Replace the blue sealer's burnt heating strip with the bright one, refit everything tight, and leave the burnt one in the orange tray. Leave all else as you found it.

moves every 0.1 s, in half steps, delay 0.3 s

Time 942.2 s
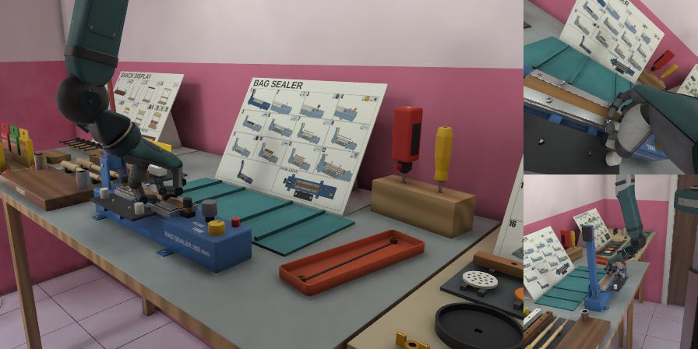C516 R452571445496599512588498548002t513534605i523558608m507544571e445433433

Rt506506498
Rt506505498i496494497
hold
hold
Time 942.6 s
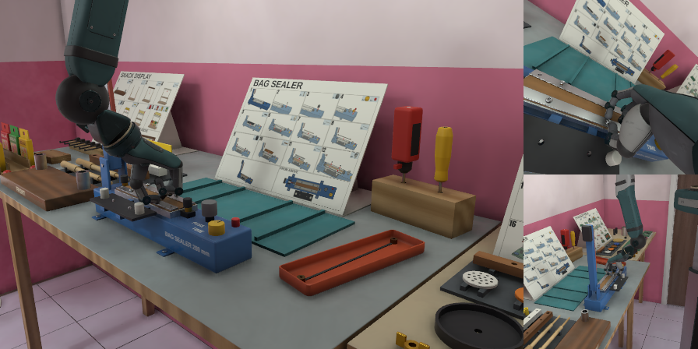C516 R452570445496599512588498548000t511538605i525553608m507544571e445433433

Rt506506497i497494496
Ri497494496
Rt506507496i497494496
hold
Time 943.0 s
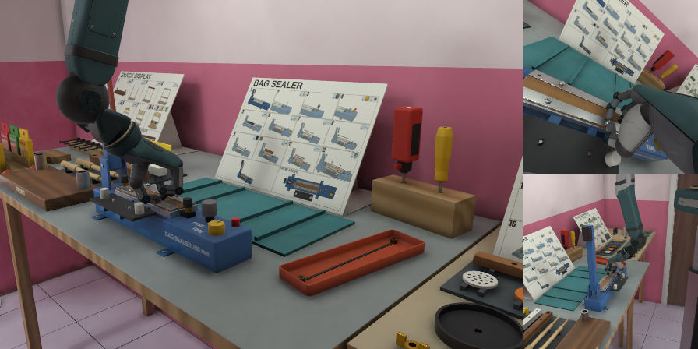C516 R453570446496599512588498548000t513537606i524553608m507544571e445433433

hold
Rt502500499i499500499
Rt501499499i499502499
Rt501498499i499504499
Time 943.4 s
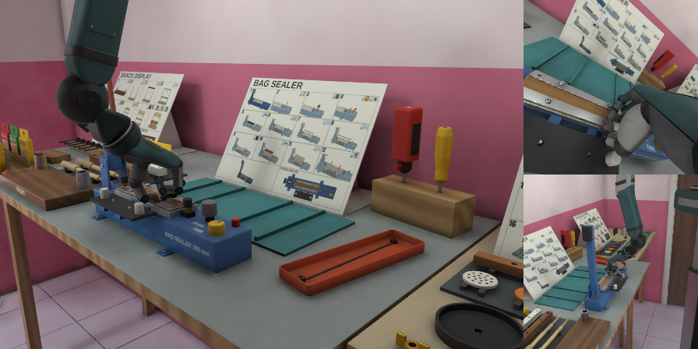C516 R453570445496599512588498548000t517536606i520554608m507544571e445433433

Rt499498500i500504500
Rt496499500i504502500
R500500500t492500500i507499500
Rt491501500i508497500
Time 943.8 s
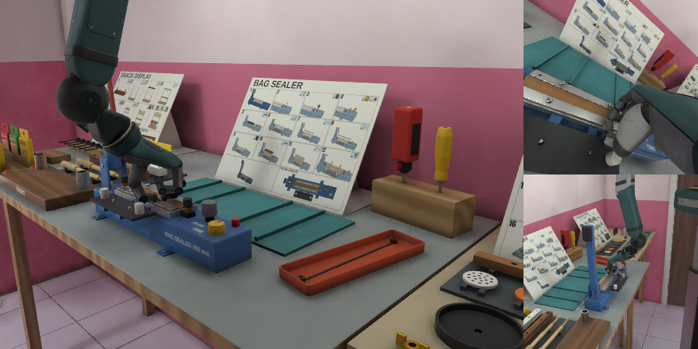C516 R452571445496599512588498548000t519535605i519556607m507544571e445433433

Rt494502500i504496500
Rt500504499i500494499
Rt504507498i496492497
Rt506509498i495491497
